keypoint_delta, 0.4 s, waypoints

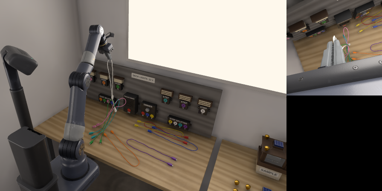R -208 500 1396, 27 88 40, 83 0 -55, 2. Base. Camera 1037, 2 49 87, 100 -4 0

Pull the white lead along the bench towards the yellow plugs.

R490498505501499499494500504 B500500500
